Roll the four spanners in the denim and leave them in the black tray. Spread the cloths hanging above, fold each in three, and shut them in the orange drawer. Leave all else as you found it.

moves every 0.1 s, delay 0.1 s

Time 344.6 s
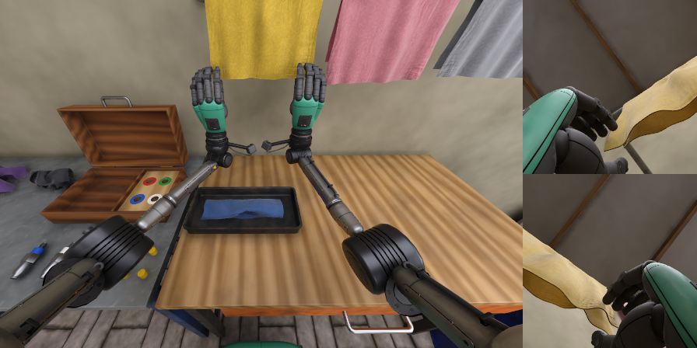C542 R528528380501429571499429429032t515524624i521570625m504571625r488571622l472573609e553581285 L472528379501429571501571571032t515477624i521430626m504430625r487429621l472427609e434578288 E500534

Rt500504500i500496500m500495500r500495500l500495500 Lt500496500i500506500m500505500r500504500l500505500
Rt500504500i500496500m500495500r500495500l500494500 Li500506500m500505500r500504500l500505500
Rt500504500i500496500m500495500r500495500l500494500 Lt500496500i500506500m500505500r500504500l500505500
Rt500504500i500496500m500495500r500495500l501494500 Lt500496500i500506500m500505500r500504500l500506500
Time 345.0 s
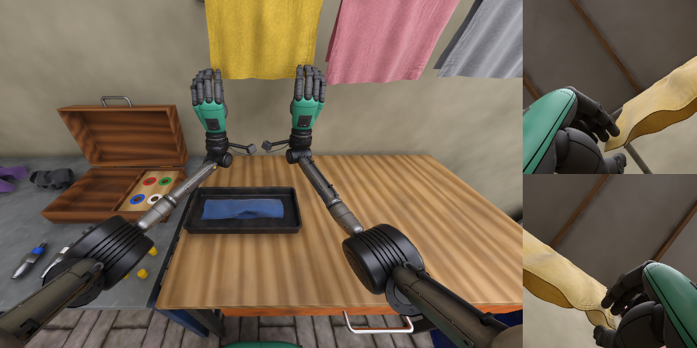C542 R528528380501429571499429429019t515530624i521565625m504564625r488563622l472565610e553581285 L472528379501429571501571571020t515472624i521439626m504437625r488435621l472434609e434578288 E500534

Rt500504500i500496500m500495500r500495500l501494500 Lt500496500i500506500m500505500r500504500l500506500
Rt499504500i500496500m500495500r500495500l500494500 Lt500496500i500507499m500505500r500504500l500506500
Rt499505500i500496500m500495500r500494500l500494500 Lt500496500i500507499m500505500r500504500l500506500
Rt500505500i500496500m500495500r500494500l500494500 Lt500496500i500506499m500505500r500504500l500506500
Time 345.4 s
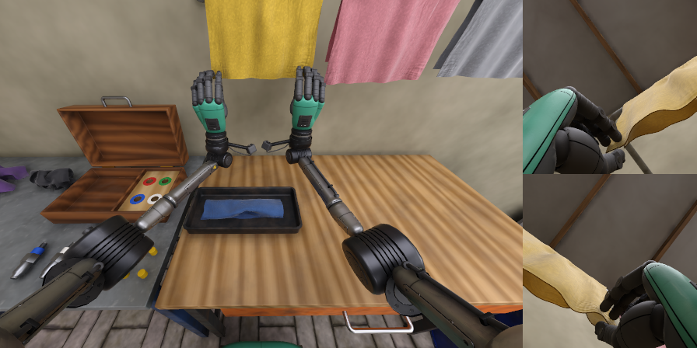C542 R528528380501429571499429429009t515535624i521560625m504558625r488557622l472558610e553581285 L472529379501429571501571571008t515467624i521446626m504443625r488440621l472442609e434578288 E500534

Rt500505500i500496500m500495500r500494500l500494500 Lt500496500i500504499m500505500r500505500l500506500
Rt500505500i500495500m500495500r500494500l500495499 Lt500496500i500503499m500505500r500505500l500505500
Rt500506500i500495500m500495500 Lt500495500m500505500r500505500
Rt500507500i500494500m500494500 Lt500494500m500504500r500505500
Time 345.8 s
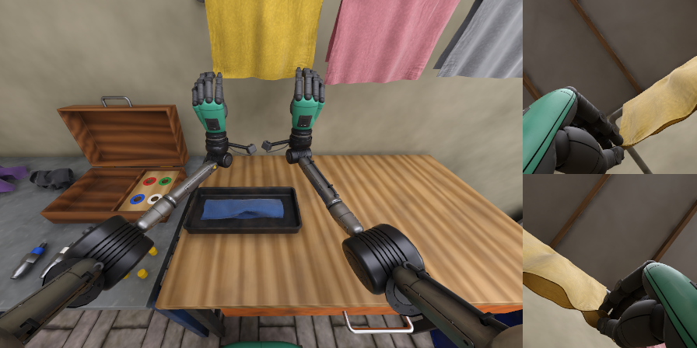C542 R528528380501429571499429429000t515540625i521555626m504552626r488550622l472550609e553581285 L472528379501429571501571571000t515464625i521450625m504449626r487446621l472449610e434578288 E500534

Rt500508499i500493499m500495499 Lt500493500r500505500
Rt500505498i500495498m500497498 Lt500492499r500505500
Rt501519494i499489496m501494497 Lt501490497m501503499r500503500
Rt502532487i498484493m501491495 Lt503478491i499511496m501507497
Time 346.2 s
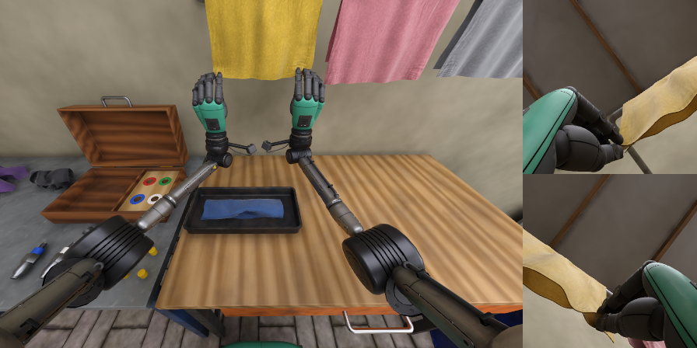C542 R528528380501429571499429429000t515539626i521552626m503549627r488547622l472549609e553581285 L472528379501429571501571571000t514462626i521450625m503452626r487452622l472451610e434578288 E500534

Rt504542480i498479491m501488494 Lt504467483i498517492m501510494
Lt505463481i497520491m501510494
hold
Lt506469483
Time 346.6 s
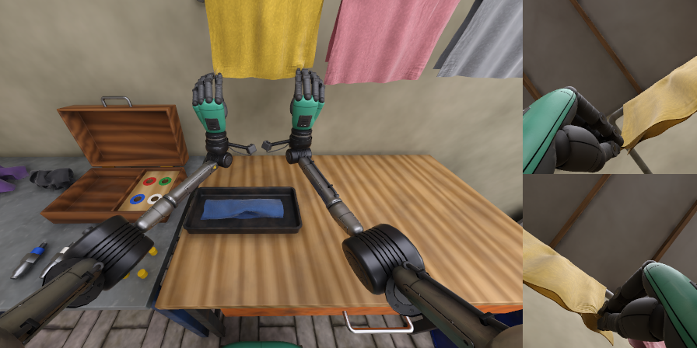C542 R528528380501429571499429429000t515541626i521550625m507549627r488547622l472549609e553581285 L472528379501429571501571571000t513456624i521452625m503452626r487453622l472451610e434578288 E500534

Lt506468483
hold
hold
R500499496499500500500 L500499496499500500500
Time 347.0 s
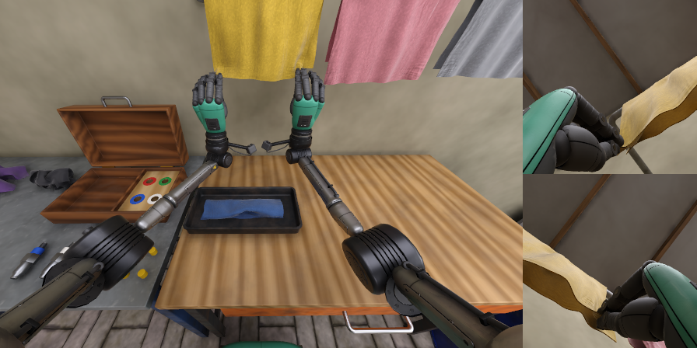C542 R528528380501429571499429429000t516542626i521550626m508550627r488547622l472549609e553581285 L472529379501429571501571571000t513456624i522452625m506451627r487453622l472451610e434578288 E500534

R500498491498500500500 L500498491498500500500
R500497486497500500500 L499497486497500500500
R501496482496500500500 L499495483496500500500
R501496479495500500500e515520479 L500495480496500500500
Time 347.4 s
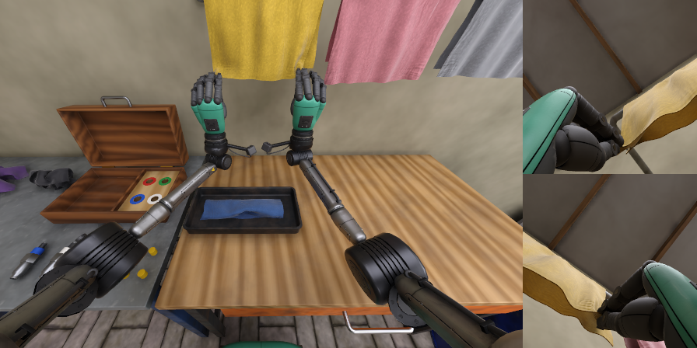C542 R528527377501431573499427431000t516542626i521551626m508550627r488547622l472549609e555586281 L472528376501431573501573569000t513456624i522452625m506451627r487453622l472451610e431581285 E500534

R501495477495500500500e520518480 L500495478495500500500
R500495476495500500500e520515480 L500494477495500500500
R500495476495500500500e519513481 L500494477495500500500
R501493476494500500500e519511481 L500492477494500500500
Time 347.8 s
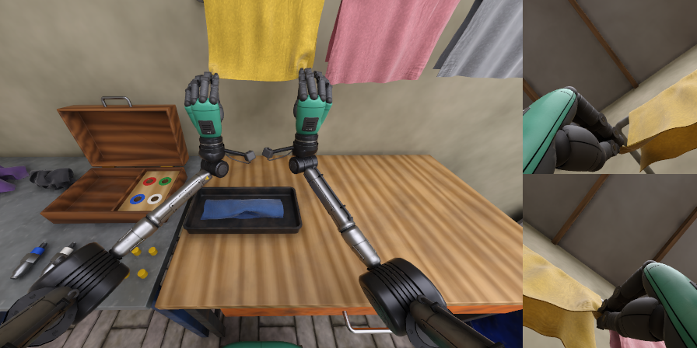C542 R528526368501437578499422437000t516542626i521551626m508550627r488547622l472549609e562593272 L472526368501437578501578563000t513456624i522452625m506451627r487453622l472451610e423586277 E500534

R501493476493500500500e517511481 L500493478493500500500e484508482
R501493476493500500500e511511480 L499492478494500500500
R500493477494500500500e505512479 L500492477494500500500
R500492477494500501500e500512479 L500492477494500500500
